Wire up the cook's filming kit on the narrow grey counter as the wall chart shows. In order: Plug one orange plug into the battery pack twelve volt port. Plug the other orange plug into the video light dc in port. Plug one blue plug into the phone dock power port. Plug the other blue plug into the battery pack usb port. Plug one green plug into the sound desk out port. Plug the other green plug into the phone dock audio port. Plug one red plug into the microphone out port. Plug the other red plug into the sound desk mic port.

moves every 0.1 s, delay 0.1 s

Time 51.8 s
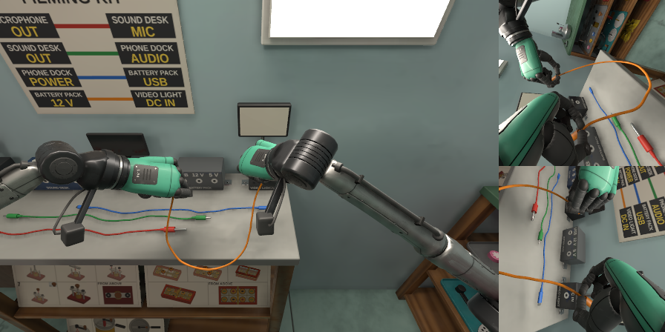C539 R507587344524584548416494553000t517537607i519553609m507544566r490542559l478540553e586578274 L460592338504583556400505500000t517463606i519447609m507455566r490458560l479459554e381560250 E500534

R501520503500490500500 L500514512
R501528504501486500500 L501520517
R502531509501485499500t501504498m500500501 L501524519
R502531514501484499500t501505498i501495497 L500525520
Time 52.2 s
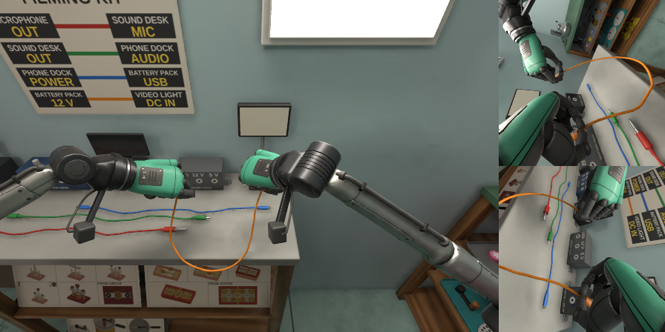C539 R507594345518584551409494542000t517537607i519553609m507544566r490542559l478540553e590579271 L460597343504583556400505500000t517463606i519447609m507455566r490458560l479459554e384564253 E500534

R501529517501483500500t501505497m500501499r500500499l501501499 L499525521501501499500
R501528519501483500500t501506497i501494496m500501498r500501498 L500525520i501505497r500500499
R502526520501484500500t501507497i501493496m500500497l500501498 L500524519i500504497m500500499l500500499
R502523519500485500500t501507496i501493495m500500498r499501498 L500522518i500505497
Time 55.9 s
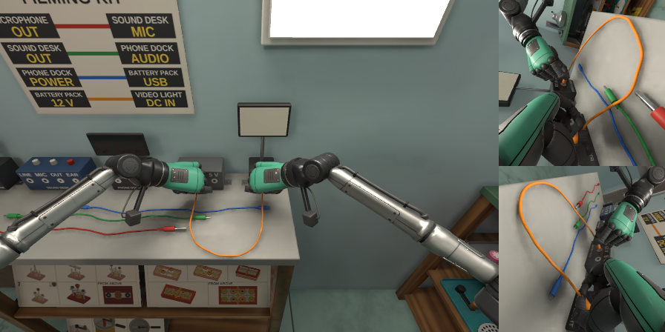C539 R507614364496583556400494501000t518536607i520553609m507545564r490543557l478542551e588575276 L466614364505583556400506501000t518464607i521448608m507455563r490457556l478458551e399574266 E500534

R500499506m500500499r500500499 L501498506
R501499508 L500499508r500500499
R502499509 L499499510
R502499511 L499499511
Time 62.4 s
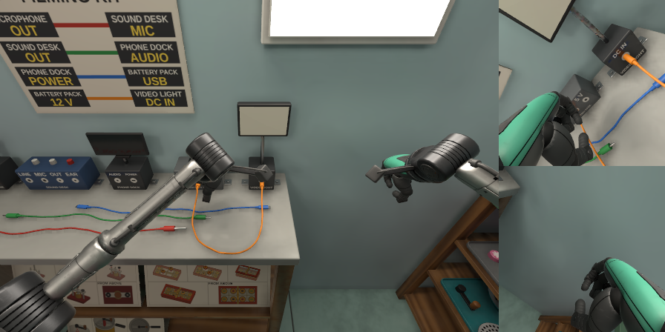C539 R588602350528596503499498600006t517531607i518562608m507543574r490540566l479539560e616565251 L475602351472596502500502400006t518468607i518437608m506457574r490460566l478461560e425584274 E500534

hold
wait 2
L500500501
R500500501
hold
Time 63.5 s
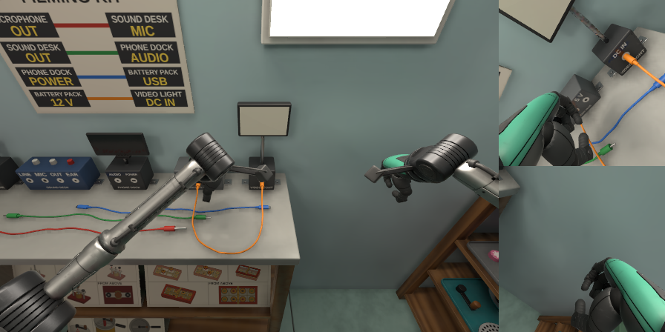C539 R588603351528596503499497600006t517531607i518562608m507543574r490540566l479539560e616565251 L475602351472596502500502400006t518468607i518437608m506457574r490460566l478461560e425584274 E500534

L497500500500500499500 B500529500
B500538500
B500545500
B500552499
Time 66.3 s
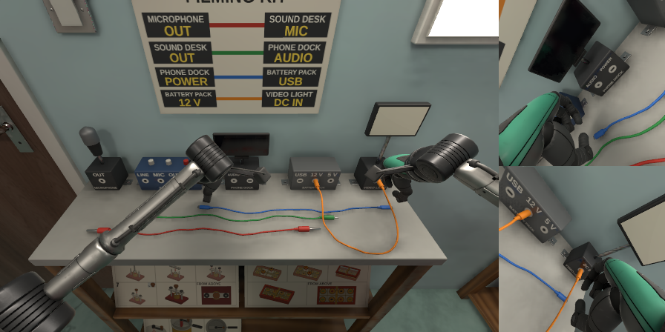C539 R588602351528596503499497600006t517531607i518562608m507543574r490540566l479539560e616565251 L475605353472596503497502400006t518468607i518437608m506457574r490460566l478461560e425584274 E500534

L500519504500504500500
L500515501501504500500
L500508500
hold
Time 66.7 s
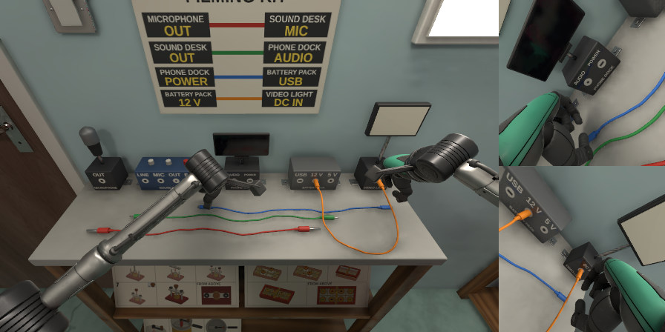C539 R588602351528596503499497600006t517531607i518562608m507543574r490540566l479539560e616565251 L475613354472596505490502401006t518468607i518437608m506457574r490460566l478461560e424586272 E500534

L500499500
hold
L500500500
L500504500
L501509500
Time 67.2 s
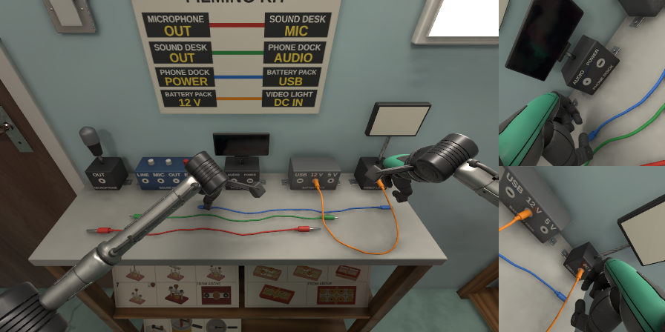C539 R588602351528596503499497600006t517531607i518562608m507543574r490540566l479539560e616565251 L475613355473596505490503401006t518468607i518437608m506457574r490460566l478461560e423586271 E500534

L502512499
L501514499
L500514500
L500513500
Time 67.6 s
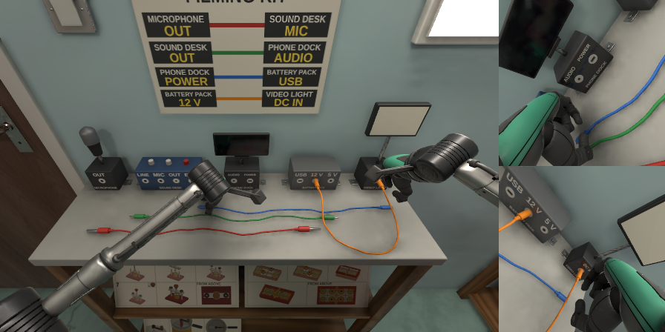C539 R588602351528596503499497600006t517531607i518562608m507543574r490540566l479539560e616565251 L475619355473596505490503401006t518468607i518437608m506457574r490460566l478461560e424587270 E500534

L500509500
L500506500
hold
hold
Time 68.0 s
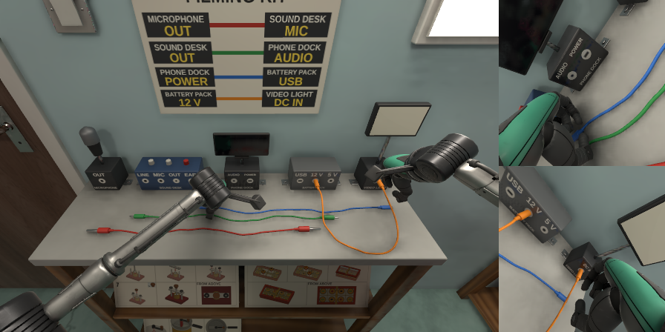C539 R588602351528596503499497600006t517531607i518562608m507543574r490540566l479539560e616565251 L475622355473596505490503401007t517468606i518437608m506457574r490460566l478461560e424588269 E500534

L501501500t500497500i500503500
Lt500495500i500505500
hold
Li501505500
Li501505500
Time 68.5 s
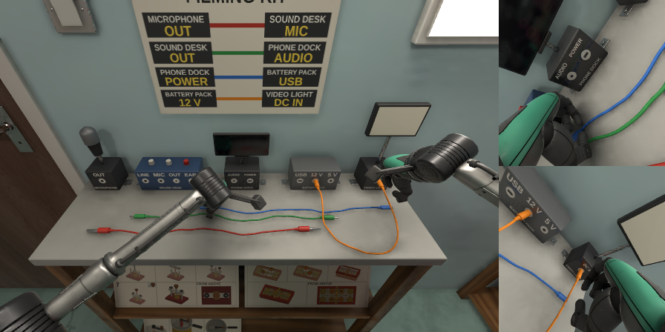C539 R588602351528596503499497600006t517531607i518562608m507543574r490540566l479539560e616565251 L476622355473596505490503401001t517465606i518441608m506457574r490460566l478461560e424589269 E500534

Li501505500
Lt500498500i500504500
Lt500497500i500504500
L500501499t500502500i500504500
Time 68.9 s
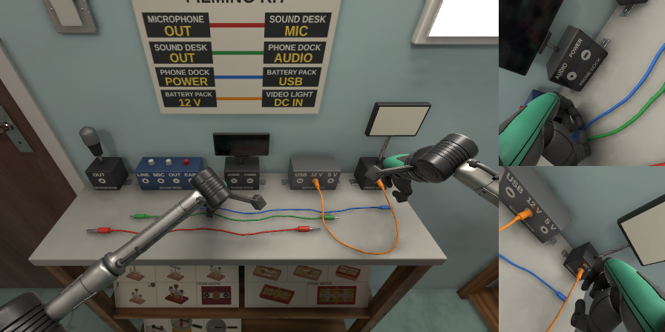C539 R588602351528596503499497600006t517531607i518562608m507543574r490540566l479539560e616565251 L476622355473596505490503401000t517464607i519446608m506457574r490460566l478461560e424589269 E500534

Lt501499499i500501500
Lt501496498i501504498m500500499r500500499l501500499
Lt501492497i501505497m500500497r500500497l501500497
R499500500 L500500499i501506497
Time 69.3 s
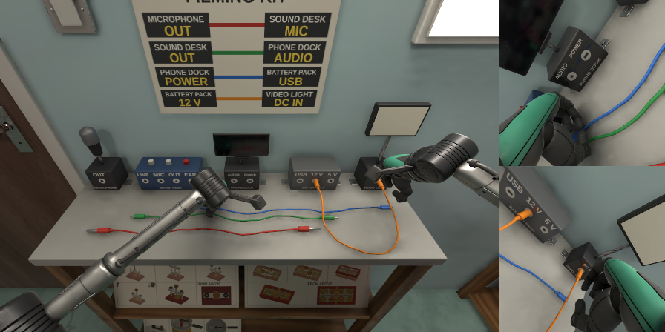C539 R588602351528596503499497600006t517531607i518562608m507543574r490540566l479539560e616565251 L476622355473596506490503401000t517464607i519447608m506457574r490460566l479461559e424589269 E500534

R492500500 L498494499t501492496m500500497r500500497l501500497
R482500500 L494487500m500500497r500500497l501499497
R471499500 L482484500t501494497i501505497m500500497
R463499500 L471487500t501496498i501503498m500500497r500500497l500500498
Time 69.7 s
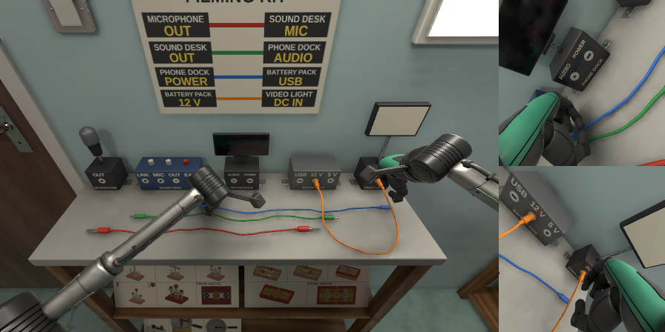C539 R586602351528596503499497600006t517531607i518562608m507543574r490540566l479539560e614567252 L475621354473596505490503401000t517463607i519447608m506457571r490460562l479461556e423588269 E500534

R459500500 L464493500m500500497r500499498l500499499e474494492
R459500500 L462497500m500499498e473493491
R459500500 L463499500r499498500l500499500
R460500500 L463499500
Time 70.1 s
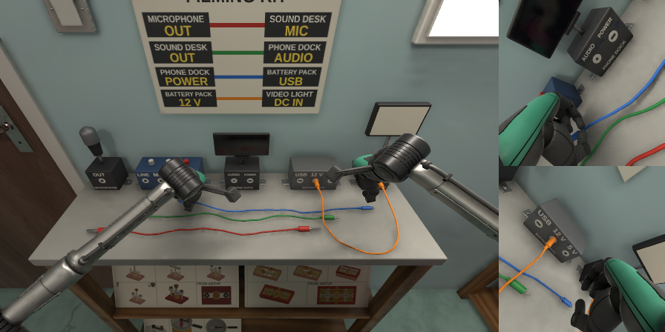C539 R568602351528596503499497600006t517531607i518562608m507543574r490540566l479539560e607572259 L461616354473596506490503401000t517463607i519447608m506456567r490459559l479460554e413586266 E500534

R460500500 L463499500
R459499500 L462500500
R459500500 L462499500
R460501500 L463499500
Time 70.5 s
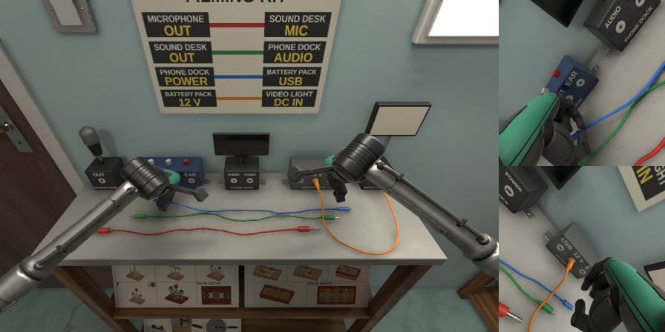C539 R550602351528596503499497600006t517531607i518562608m507543574r490540566l479539560e597577267 L444616355473596505490503401000t517463607i519447608m506456566r490458559l479459554e403583260 E500534

R461503501e474504516 L463499500
R463507502e475503514 L463500499
R473517506500500501500 L464499500
R484525509 L467500500
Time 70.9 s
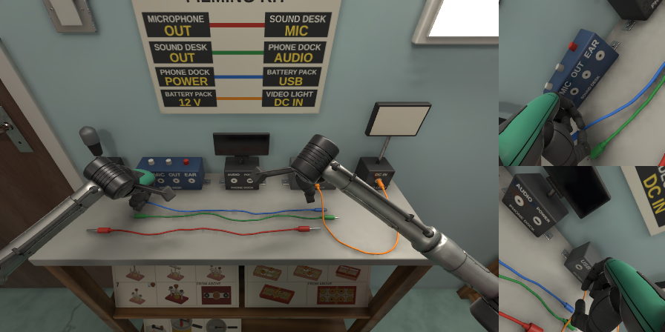C539 R534604351528596503499498600006t517531607i518562608m507543574r490540566l479539560e585579274 L428616355473596505490503401000t517463607i519447608m506456566r490458559l479459554e395579255 E500534

R494524507 L475499500
R499515505 L484499500
R500507502 L493499500
hold
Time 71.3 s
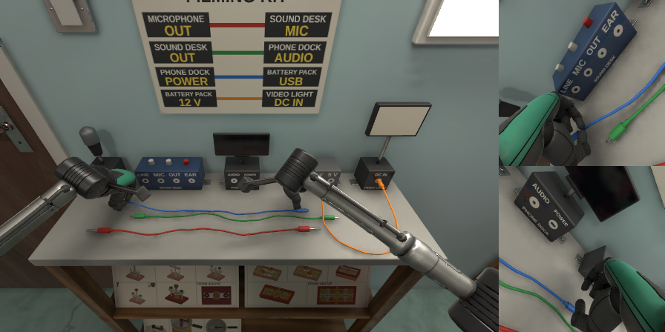C539 R529613354528596502499498600006t517531607i518562608m507543574r490540566l479539560e581581274 L417617355473596505490502401000t517463607i519447608m506456566r490458559l479459554e391576251 E500534

R500500500
L500500499
R501500500
R500504498
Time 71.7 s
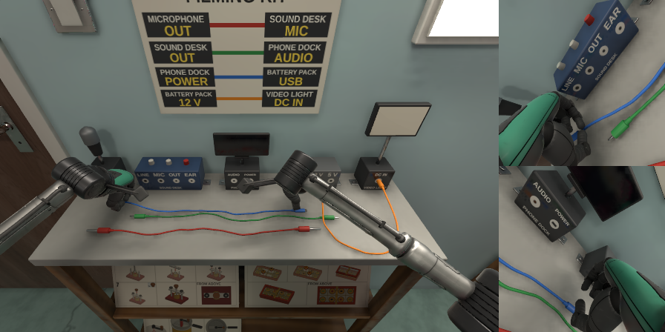C539 R529614355527596503499498600006t517531607i518562608m507543574r490540566l479539560e581582274 L417617355473596505490503401000t517463607i519447608m506456566r490458559l479459554e391576251 E500534

R499509496
R499512496
R499513497
R499514498
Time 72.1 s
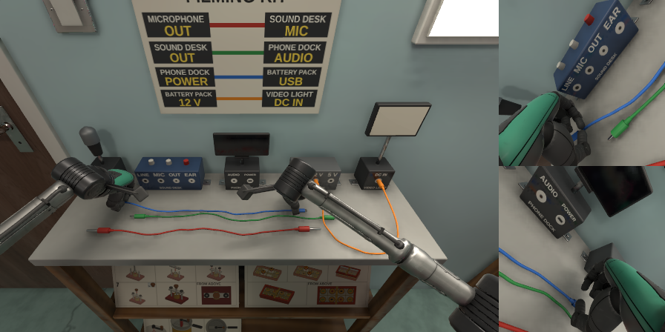C539 R529617353527596503499498600006t517531607i518562608m507543574r490540566l479539560e581583273 L417617355472596505490503400000t517463607i519447608m506456566r490458559l479459554e390576251 E500534

R500514499
R500510500
R500506500
hold
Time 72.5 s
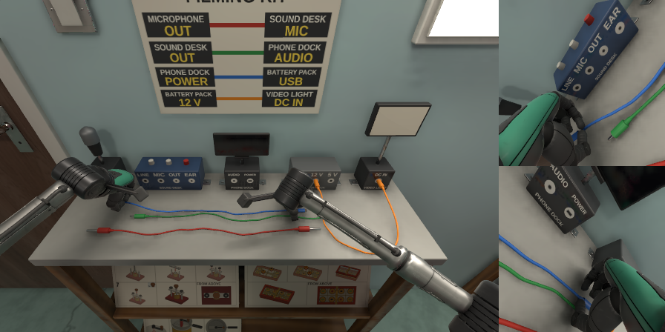C539 R529623353527596503499498600007t517531607i518562608m507543574r490540566l479539560e581584271 L417617355472596505490503400000t517463607i519447608m506456566r490458559l479459554e390576251 E500534

hold
Rt501501500
R500501500
Rt501503500i500497500
Rt501505500i501495500
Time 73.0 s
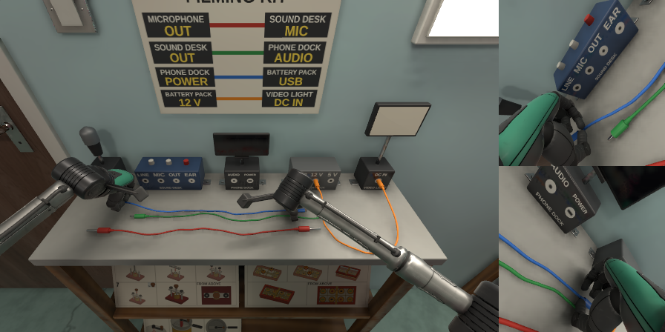C539 R529623353527596503499498600006t517532606i518562608m507543574r490540566l479539560e581585271 L417617355473596505490503401000t517463607i519447608m506456566r490458559l479459554e391576251 E500534

R499501500
Ri500495500
Ri500495500
Ri500495500
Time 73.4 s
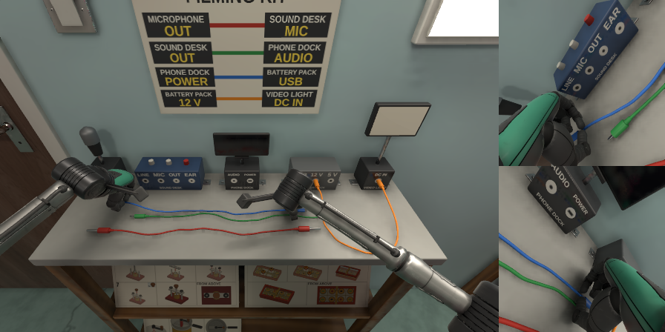C539 R529623353527596503499497600000t517536606i519556608m507543574r490540566l479539560e581585271 L417617355473596505490503401000t517463607i519447608m506456566r490458559l479459554e391576251 E500534

Rt501502500i501495500
Rt500501500i500496499
Ri500498499r500500499
Rt501505498i501496498m500500498r500500498l500500498
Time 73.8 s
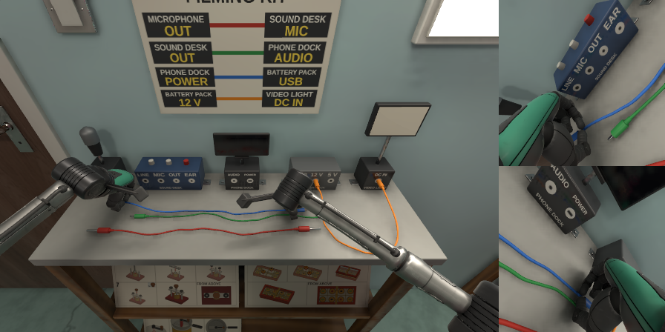C539 R529623353527596503499497600000t517536607i519553608m507543574r490540566l479539560e581585271 L417617355473596505490503401000t517463607i519447608m506456566r490458559l479459554e391576251 E500534

Rt501507496i501494496m500500497r500500497l501500497
Rm500500497r500500497
Rm500500497r500500497l501501497
R500500500m500500497r500500497 L500499500
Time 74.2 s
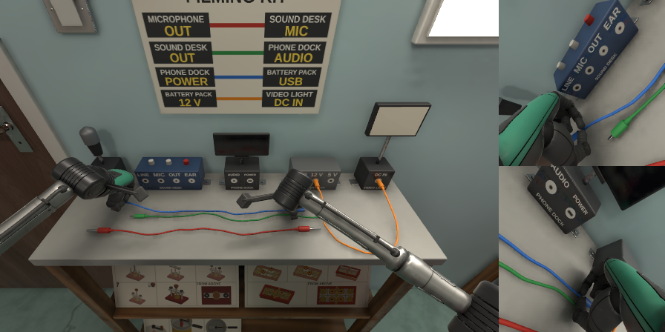C539 R529623353527596503499497600000t517536606i519553608m507544571r490540563l479539557e580585271 L417617355473596505490503401000t517463607i519447608m506456566r490458559l479459554e391576251 E500534

R500494499m500500497r500500497l500500498 L502496499500502500500
R501486498m500500497r500500497l500500498 L506491497501506500500
R502475495501497499500t501505498i501496498m500500497l500500498e509492503 L510484493502510501500
R502468492502494499500t501503499i501497499m500500497r500501498l500501498 L513478489503514501500
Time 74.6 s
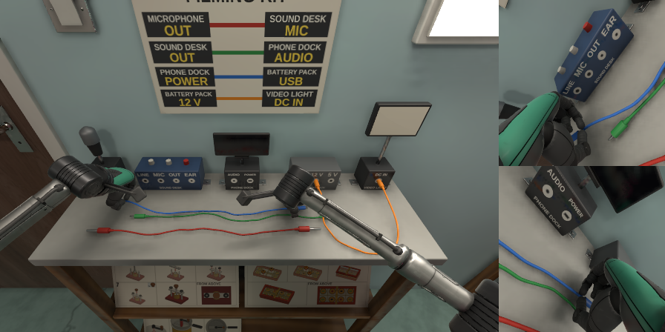C539 R529619352527596503499497600000t517536606i519553608m507544567r490540560l479540554e581584271 L418614354473596508485504401000t517463607i519447608m506456566r490458559l479459554e390575250 E500534

R502470491502489499500t501504498m500501498 L516474487503517501500
R501475492502485499500i501496498r499502499 L517473487503518501500i500504498
R501478492503483498500t500505497i500495497 L517472488503518501500t501495498r500500499e486480492
R501479492503483498500t500505498i500496498 L517473488503518502500t501494497i501505497m500500499l500500499
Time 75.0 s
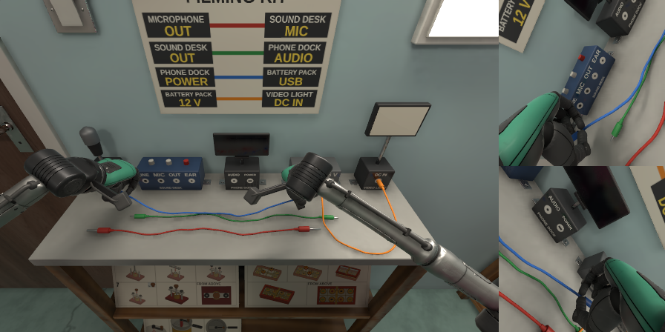C539 R529607349528595511481494598000t518536606i520552608m507545565r490541558l479541552e588580271 L425603349474595519461508408000t517463607i519447608m506456566r490458559l479459554e384570247 E500534

R501479491503483498500t500504498i500497498m500500501 L518474488503518502500m500500498r500499498l500499498
R501479491503483498500r500500501l500500501 L522475489503518501500t501493497i501506496m500500497r500499498
R502478492503483499500i501496498 L530476491503517500500t501493496i501507495r500499498l500499498
R503478492502483499500m500500501 L537479492503516501500r500499498
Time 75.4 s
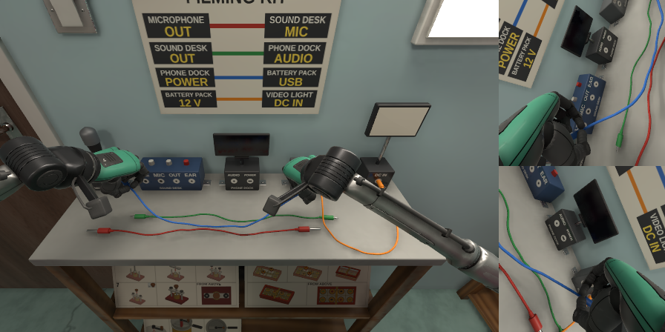C539 R530599346527594522459490591000t517536606i519553608m507545565r490542558l478541553e596577268 L432593345477593529440510420000t517463606i519447609m506456564r490458558l478459552e380563244 E500534

R504478492503483499500 L545486494503515501500t501495498i501505497
R504478492503483499500 L550490496502514501500t501497499i501504498m500500501r500500501l501500501
R507477492503483498500t501503499 L553492497502514501500m500500502r500501502l501501502
R510478494502483498500t501504499 L553492498503513501500
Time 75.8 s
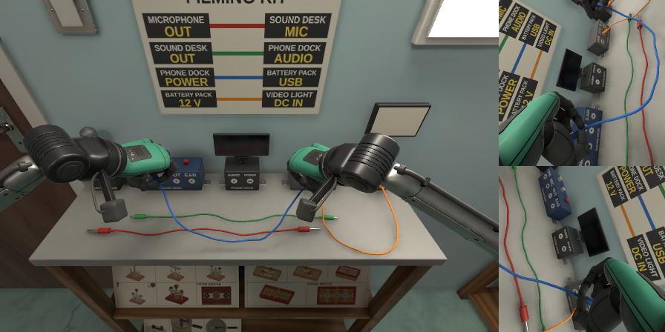C539 R531588343521592534435487575000t517536606i519552608m507545566r490542559l478541553e604571265 L454586343484591539422512438000t517463607i519447609m506456564r490457557l478458552e384566251 E500534

R511492501502483499500t501505498i501495497m500500499r500500499 L552493497503513501500t501496498m500500502r500501502
R510509508503483499500l501500499 L552493497503514501500
R507521512503483499500t501506497i501494496m500500498r500501498l500500498 L552493498502514500500
R504525513503483499500i501493496m500500498r500501498l500501498 L552494499502514500500m500500501l500500501
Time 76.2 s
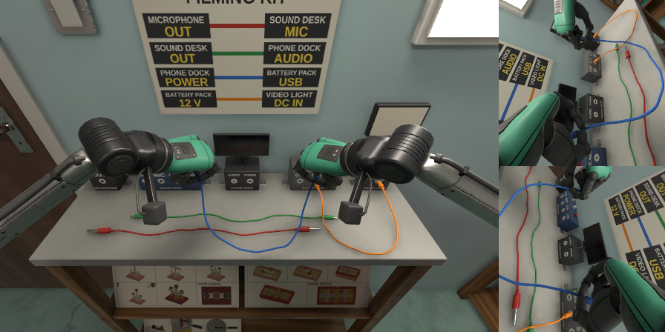C539 R535586344515590541420487558000t517537606i520552609m507545565r490542558l478541553e611566260 L474583342489589545412513453000t517463607i519447609m506456566r490458559l479459553e395572263 E500534

R502526513503483498500t501507497 L551499501503514501500
R501526512503483498500r500501499 L548507505503514501500
R501526512503483499500 L534522512503514500500t501496498i501505497r500500499
R502525512504483499500 L518537519503514500500t501495498m500500498r500499498l500500499
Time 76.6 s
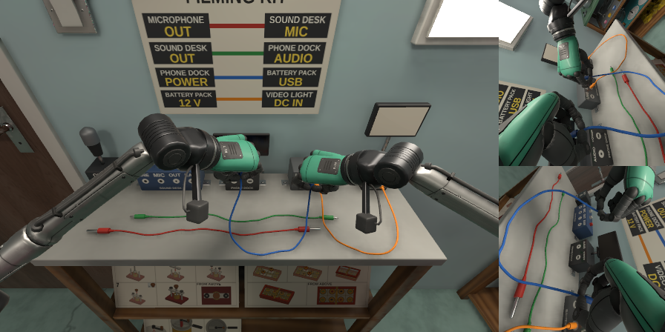C539 R535598350505587548406487532000t518537606i521552609m507545564r490543556l478542551e612566258 L499584343499587550404513476000t517462606i519447609m506456567r490458559l478459554e408575273 E500534

R501525512504483498500 L506547523503514500500i501506496l500500498
R501525513503483498500 L499549524503514500500t501494497m500500497r500499498l500499498
R501525513503484499500 L496547524503513500500t501493497i501507495
R501523511503485499500 L497544522503512500500m500499498r500499499
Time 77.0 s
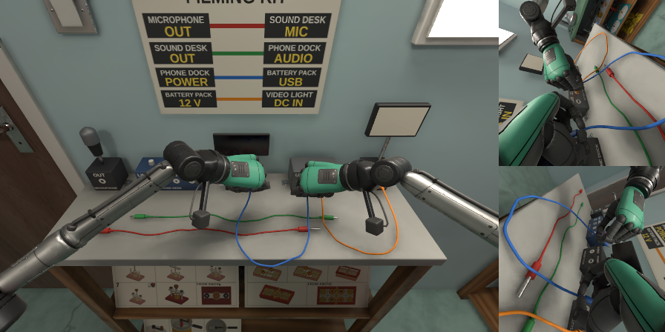C539 R536610356494585552401488508000t518537606i521552609m507545563r490543556l478542551e609569261 L502603353508585552401512497000t517462606i520447609m506456564r490457557l478459552e412578274 E500534

R501517508503488499500 L498533516502509501500
R501510505502492499500t500505498i499495497m500501499e494502506 L498521510501506500500l500500499
Rt500503498i499496497m499500500r500499500 L498509505501503500500
R500500500m500500502r500499501l501499501 Lt501496498i500506497
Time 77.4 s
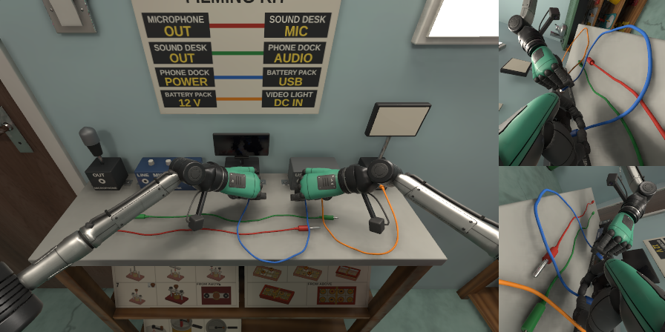C539 R536616359487583553401489492000t517537607i520552609m507545563r490543556l478542551e604572264 L501616359514584553401511509000t517462606i520447609m506455563r490457556l478458551e416579275 E500534

Rm500499503r500499502l501499502 Lt501497499i500504498m500501501r500501500l501500501
Lm500501502r500501501l501501502
Li501504497m500501503r500501502
R499501501 L500500500500499500500l501501502
